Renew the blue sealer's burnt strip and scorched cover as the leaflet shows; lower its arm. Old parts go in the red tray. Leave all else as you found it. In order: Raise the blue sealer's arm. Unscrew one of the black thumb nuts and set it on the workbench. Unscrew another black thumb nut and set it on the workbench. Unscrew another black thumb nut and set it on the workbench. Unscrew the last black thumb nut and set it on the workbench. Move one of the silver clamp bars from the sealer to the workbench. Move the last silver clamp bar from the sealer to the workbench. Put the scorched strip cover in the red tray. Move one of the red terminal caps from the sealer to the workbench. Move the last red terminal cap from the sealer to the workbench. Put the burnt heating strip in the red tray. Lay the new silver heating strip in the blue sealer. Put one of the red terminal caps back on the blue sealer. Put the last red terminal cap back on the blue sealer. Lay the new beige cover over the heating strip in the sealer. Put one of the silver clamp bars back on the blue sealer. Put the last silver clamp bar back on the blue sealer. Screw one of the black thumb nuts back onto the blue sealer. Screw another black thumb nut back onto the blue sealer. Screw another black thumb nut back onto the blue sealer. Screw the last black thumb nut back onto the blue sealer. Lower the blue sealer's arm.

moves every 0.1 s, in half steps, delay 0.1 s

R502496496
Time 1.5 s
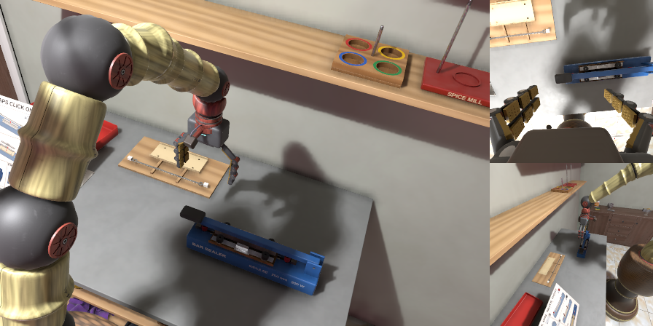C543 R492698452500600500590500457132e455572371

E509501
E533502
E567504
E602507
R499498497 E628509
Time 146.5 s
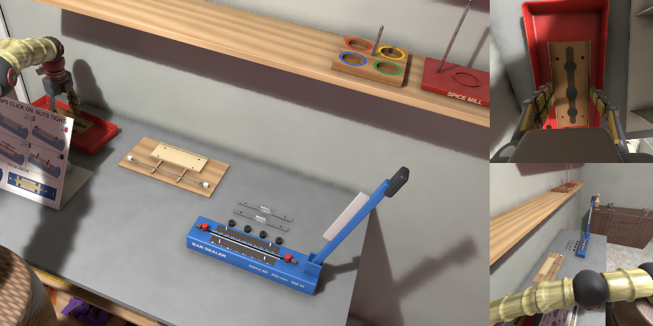C543 R354755572500600500455500411077e358650472

R501552496500500502508
R503530495
R503506495
hold
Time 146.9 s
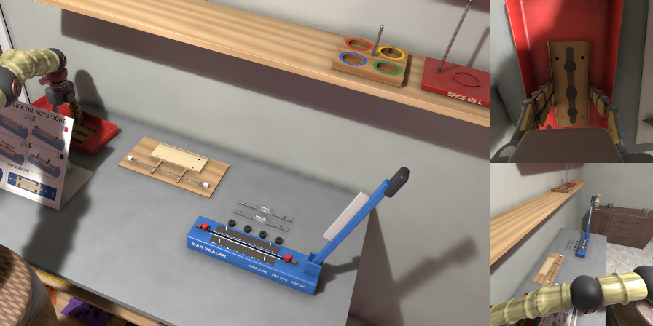C543 R354765573500600500455500411079e358658473

hold
hold
hold
hold
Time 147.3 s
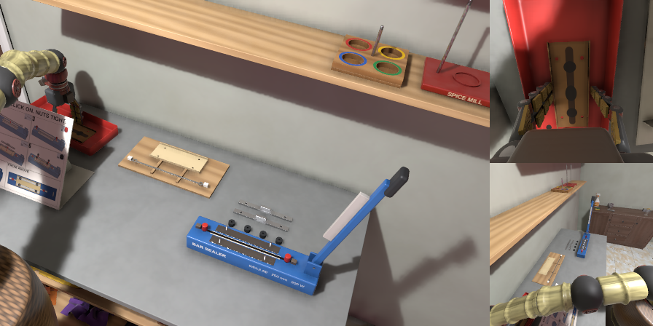C543 R354765573500600500455500411085e358658473

hold
R501478496
R501458496
R501420496
R504394493500500500460
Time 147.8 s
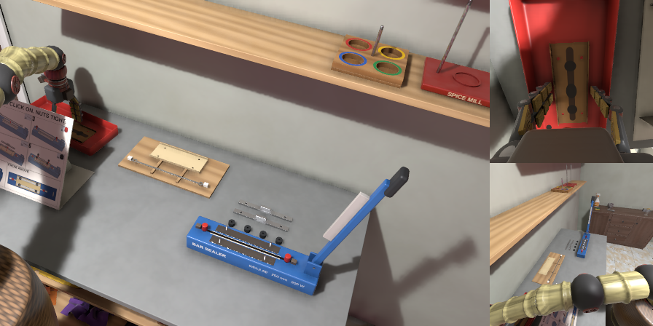C543 R354758572500600500455500411085e358652472

R514384488500500500460
R528400479500500500460
R551440465
R573472452498498500460
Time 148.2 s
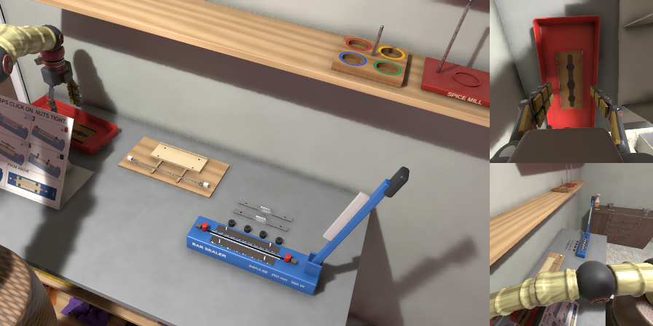C543 R357740570500600501455501411081e359639470

R594494436498498500460
R608494429498498500460
R615494423
R615494421498498500500
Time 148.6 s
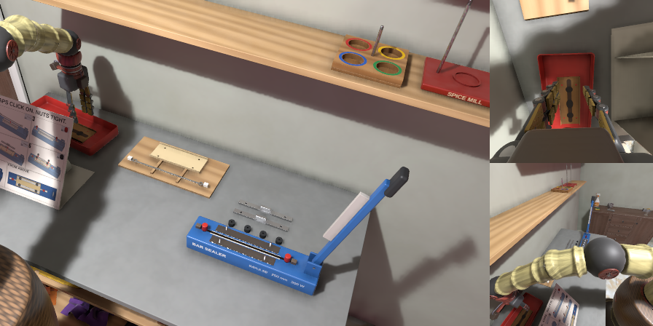C543 R376739558499600500456500410048e368625463

R613496422500496498500
R613496422
R612496420
R612496420498498500500
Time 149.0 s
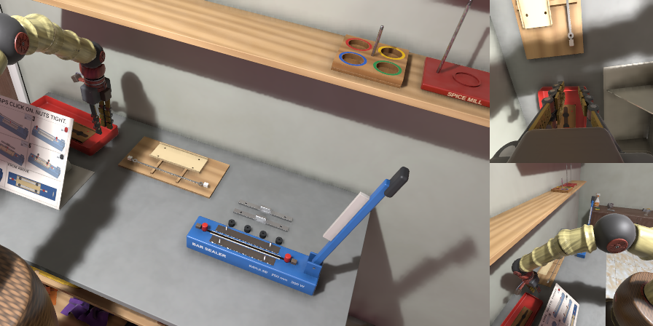C543 R402739541500600501458500409030e382613453

R612496418
R612496418500496500500
R610496418500496498500
R610496416
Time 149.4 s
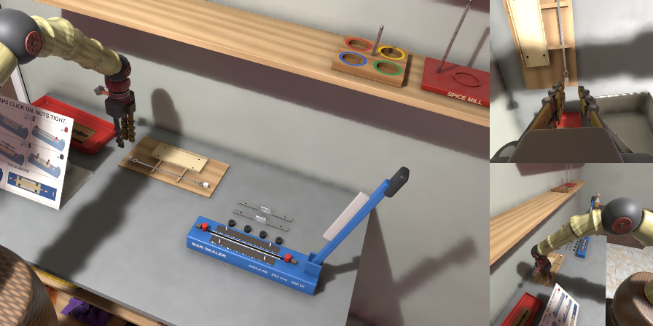C543 R421739527499600501460500409030e391608447

R608498417
R610496416
R610496416500498498500
R610496416
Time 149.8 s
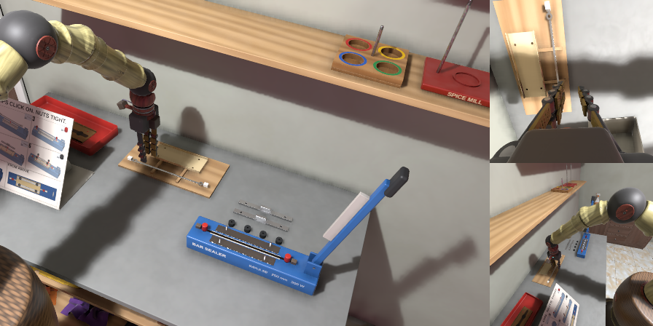C543 R443739510499600500460500408030e402605439

R608498417
R607498415498498500500
R607498415
R608496417
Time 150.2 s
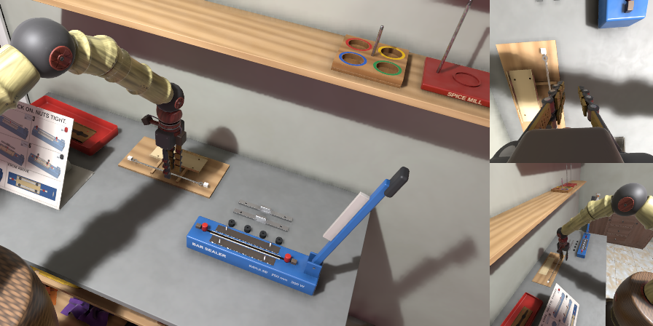C543 R465739494499600500462500408030e413604430

R608498417
R607498415
R606496417
R606496417
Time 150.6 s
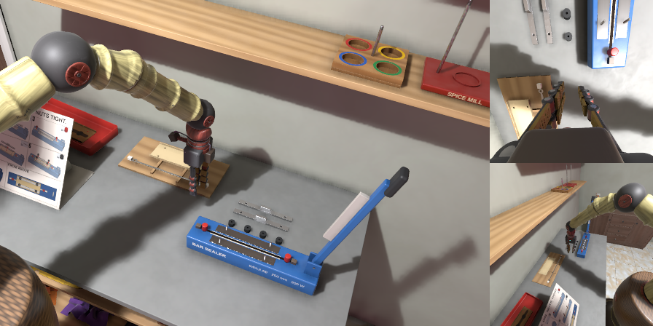C543 R487740477499600500462500408030e425605422

R606496417
R606498417
R606496417
R604498418
